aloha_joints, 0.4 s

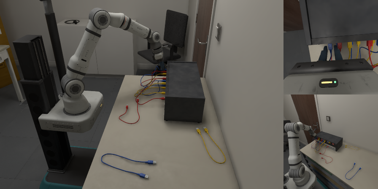R joints -37 25 95 -15 46 45, 560 331 123, 32 1 -95, 3 -100 0, 22. Torso joints 370. Base. Camera 629 -1067 745, -13 85 -51, 99 15 -1
[-0.653, 0.433, 1.664, -0.261, 0.800, 0.781, 0.20, 0.370, 0.000, 0.000, 0.000]

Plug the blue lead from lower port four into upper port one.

[-0.662, 0.424, 1.683, -0.296, 0.774, 0.813, 0.20, 0.370, 0.000, 0.000, 0.000]
